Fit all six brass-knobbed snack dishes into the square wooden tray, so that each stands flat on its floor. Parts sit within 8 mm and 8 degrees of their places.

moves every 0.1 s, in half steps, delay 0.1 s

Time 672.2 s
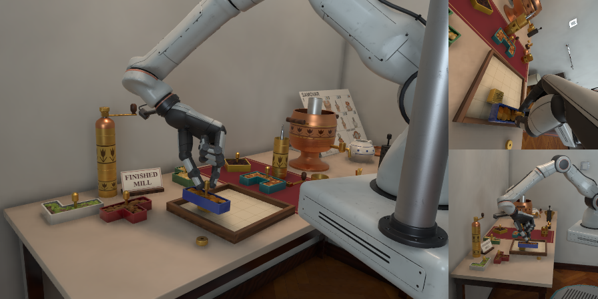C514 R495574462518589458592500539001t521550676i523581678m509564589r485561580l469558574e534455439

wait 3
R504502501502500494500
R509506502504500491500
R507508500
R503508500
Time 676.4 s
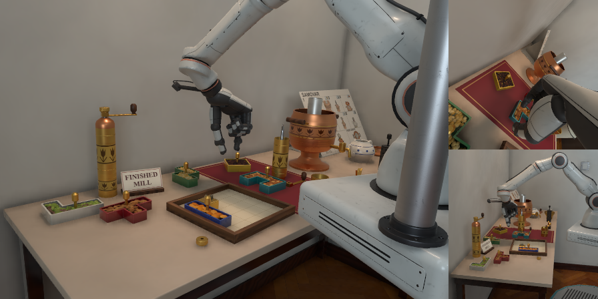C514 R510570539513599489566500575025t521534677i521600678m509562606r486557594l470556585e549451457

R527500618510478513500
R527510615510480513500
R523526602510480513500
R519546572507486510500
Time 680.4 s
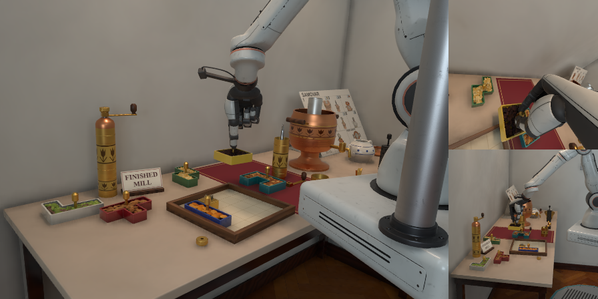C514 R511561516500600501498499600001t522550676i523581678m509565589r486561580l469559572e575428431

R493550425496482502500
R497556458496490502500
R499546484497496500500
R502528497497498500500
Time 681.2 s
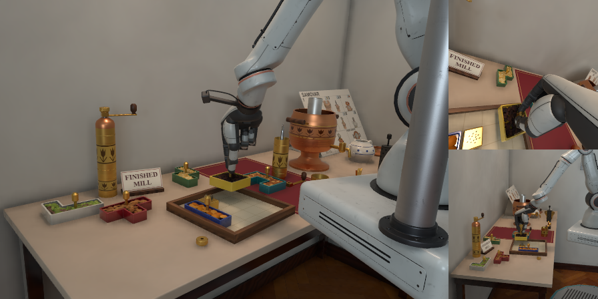C514 R510574499500600500484500599001t522550676i523581678m509565589r486561580l469559572e573428430

hold
hold
R502498501
Rt503517495
hold
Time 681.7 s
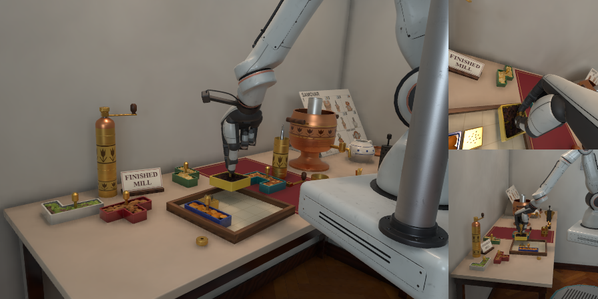C514 R510574499500600500484500599001t522550676i523581678m509565589r486561580l469559572e573428430

hold
Rl501499502
hold
Rl501499502
Rl501499501
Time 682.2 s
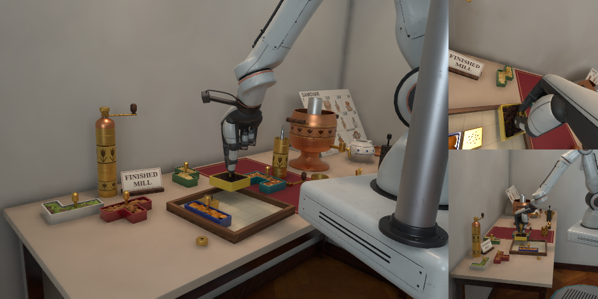C514 R510574499500600500484500599001t522550676i523581678m509565589r486561580l469558574e573428430

hold
Rl501499501
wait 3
R504500501504502501500
R506508499506502502500
R504522498
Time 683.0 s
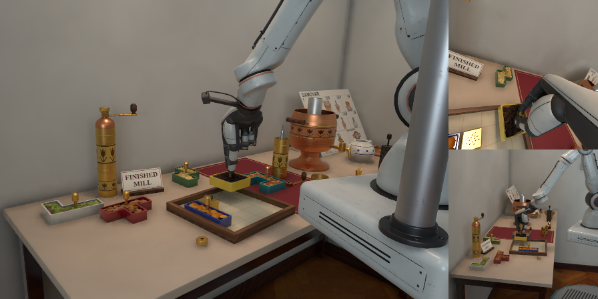C514 R510574499500600502484498599001t522550676i523581678m509565589r486561580l470557575e573428430

R503536500503500500500
R502534504
R501524508
R503514510
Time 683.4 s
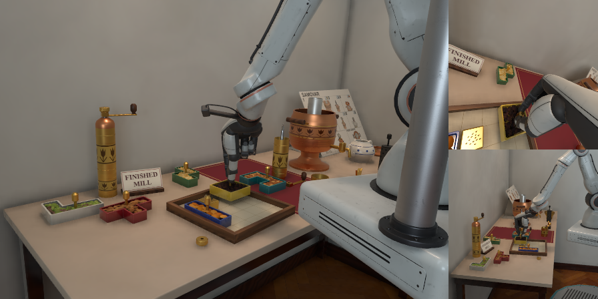C514 R510581500500600503484497599001t522550676i523581678m509565589r486561580l470557575e567431433

R502506504
hold
R501498498
hold
hold
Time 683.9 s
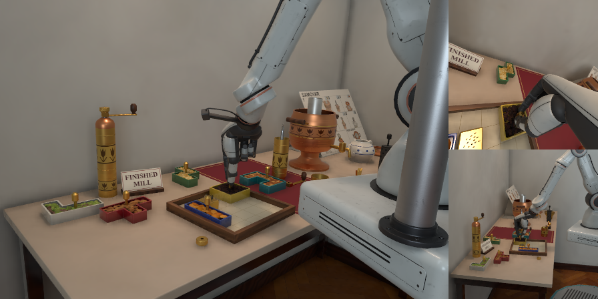C514 R510583501500600503484497599001t522550676i523581678m509565589r486561580l470557575e565432435

R503500500t502513497i502487496l500499501
Rt501504499i501496499
Rt500499500i500501500l500501500
R503496500i500501500l501501500
R503474500t500498500i500502500
R500450503t500498500i499502500
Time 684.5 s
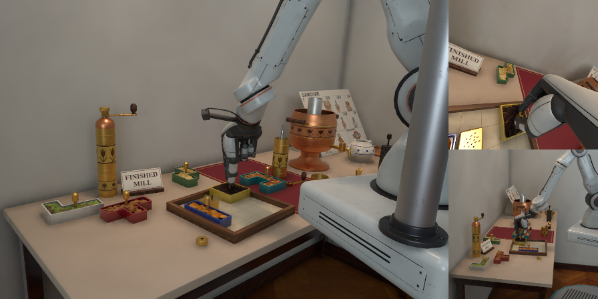C514 R510583501500600503484497599005t522548677i523583679m509565589r486561580l469557575e566432435

R483438520t500495500i499506500m500499502r500499502l501499502
R463438540497498500500t500490500i499512500m500496506r500500505l501499505
R437458565497496500500t500489500i499513500m500496508r500499506l501499505
R421482583498496499500m499499509l501499505
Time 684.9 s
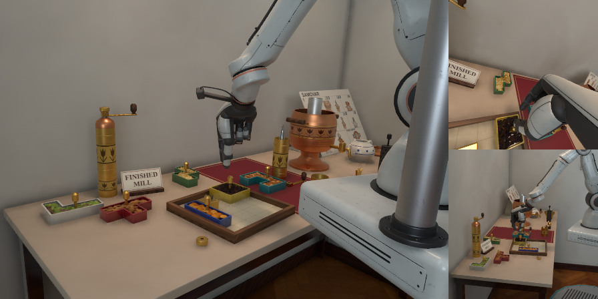C514 R504570507499600503484497599016t522540677i522592678m510561593r486560584l469556578e571429432

R412496591498496499500r500496506l501500505
R413498593497496500500m500499505r500497505l500500503
R416506589499494502500m500500503r500498505l500500502
R423520583m500500503
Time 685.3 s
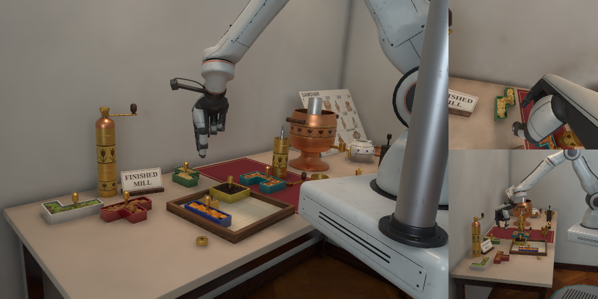C514 R485570526500600499480501598024t522534677i522599678m509560601r486557591l469556584e560437443

R446542559502498501500m500501503r500501502
R469560534
R489556514m500501502
R498540503
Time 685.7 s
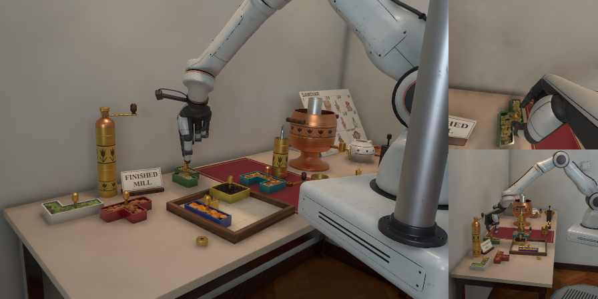C514 R474580538501600498478502598024t522534677i522599678m509561604r486557593l470555584e549449454

R501520498
hold
hold
hold
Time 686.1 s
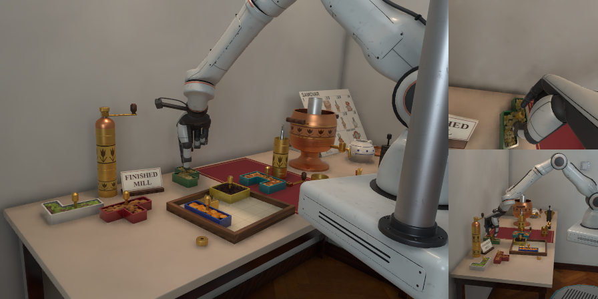C514 R474584538500600500478500598024t522534677i522599678m509561605r486557593l470555584e547452456

hold
R504502498t500503500i500496500
R506504499t500505500i500494500
R503504500i500493500
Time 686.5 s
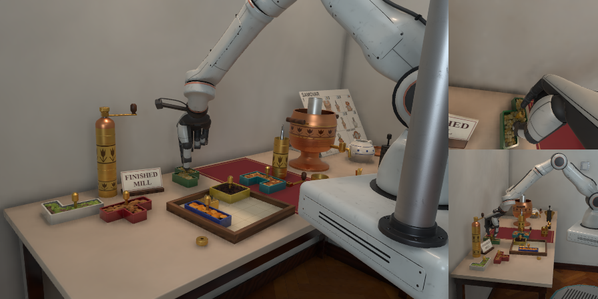C514 R474585538500600500478500598022t522536677i522597679m509561605r486557593l470555584e546452456

Rt500504500i500493500
Rt499504500i500493500
Rt499504500i500493500
Rt500504500i501493500
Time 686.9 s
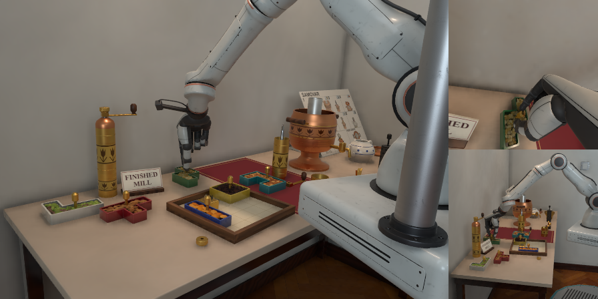C514 R474585538500600500478500598012t521542677i522588679m509561605r486557593l470555584e546453456

Rt500504500i501493499
Rt500505500i500497499
Rt500505500
Rt500505500
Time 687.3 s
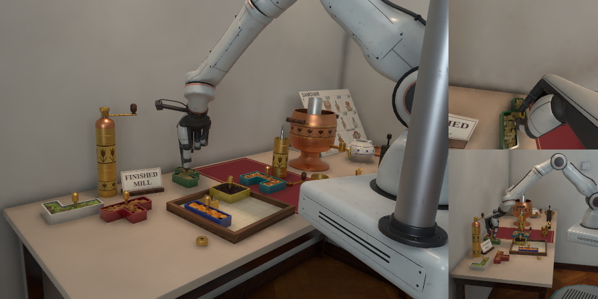C514 R474585538500600500479500598004t521547677i523582678m509561605r486557593l470555584e546453456

Rt500503499i501495499
R504496498t501509497i502488497m500500496r500500497l501501497
Rt501516494i503481493m500499495r500500496l501501496
Rt502517494i503482493m500500495r500500496
Rt502519494i503482493m500500495r500500496l501501496
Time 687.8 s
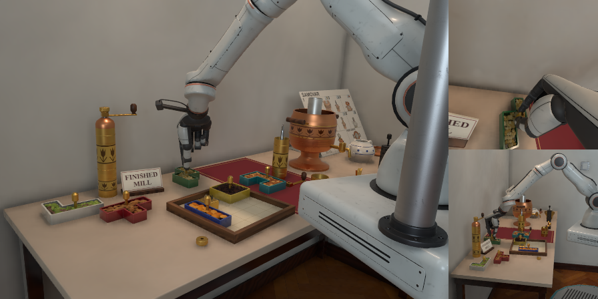C514 R474585537500600500479500598001t521548676i523580678m509561602r486557591l470556582e546453456

Ri503483494m500500495r500500496
Rm500500496r499501496l500501497
Rm500500496r499501496l500501497
R501492498m500500496r500501496l500501497
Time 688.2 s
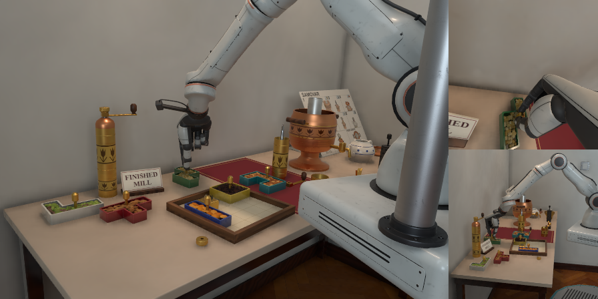C514 R474585537500600500479500598001t521549676i523580678m509562596r486558586l470557577e546453456

R501478498m500500496r500501496l500501497
R503460500m500501496l500501497
R506432495500496500500r499502498
R512400484500490500500m500502498
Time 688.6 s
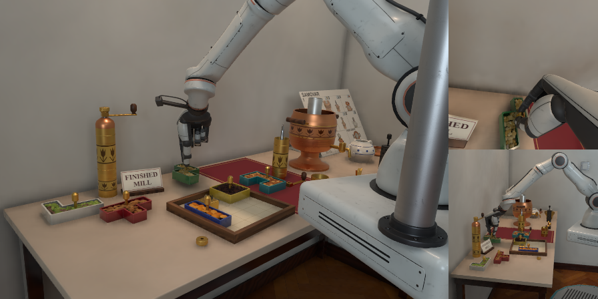C514 R474581538500600500479500598001t521549676i523580678m509562591r486559581l469559573e548451455

R522388467500478500500
R535404446498462499500
R542432437498456499500
R539460444497460500500
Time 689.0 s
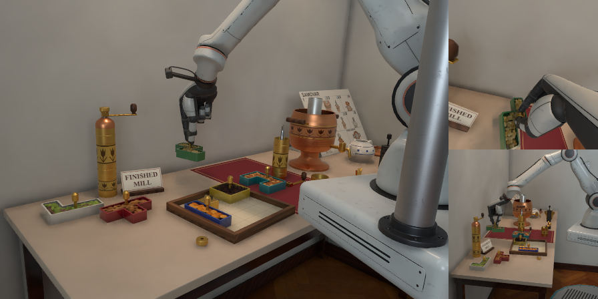C514 R478560531500600501462500593002t521549676i523580678m509564589r486560580l469559572e560438445

R534480451497464500500
R531490456498468499500
R527494460498472499500
R524496465497476500500
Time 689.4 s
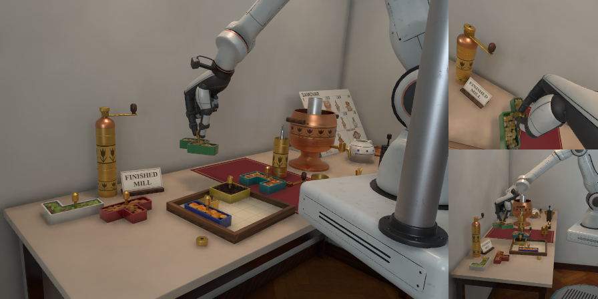C514 R486555520500600501438500579002t521549676i523580678m509564589r486560580l469559572e571431437

R521498468497478500500
R521500468497478500500
R522500467497478500500
R522500467499478502500
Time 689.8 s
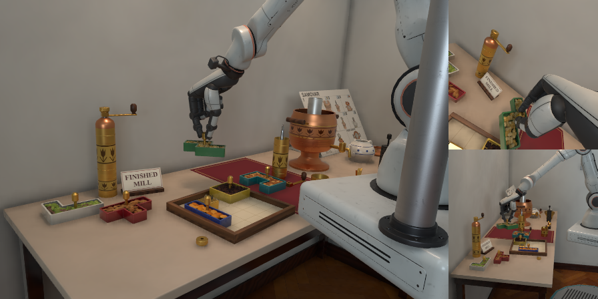C514 R490555512500600500425500566002t521549676i523580678m509564589r486560580l469559572e576428434

R522502467500476500500
R525504464498474499500
R530504457497470500500
R532506454499466502500
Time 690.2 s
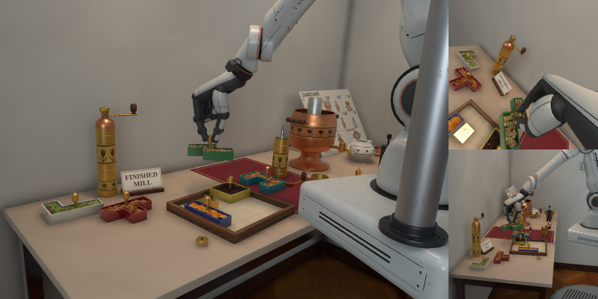C514 R495555505501600501415500552002t521549676i523580678m509564589r486560580l469559572e580427431

R539508444500458500500
R546512432498450499500
R553514422497444500500t504518494r500501499
R555518416497442500500
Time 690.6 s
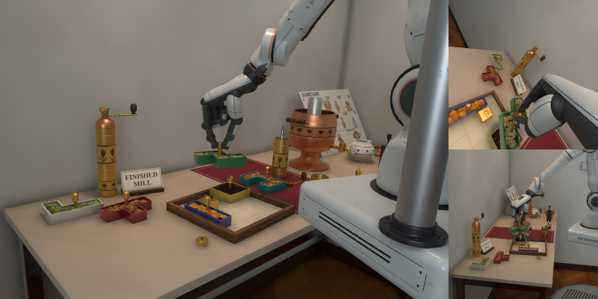C514 R503557493500600501403500523002t521549676i523580678m509564589r486560580l469559572e585425428

R550534423498446499500
R547556430497450498500
R533564452495464496500
R514556481
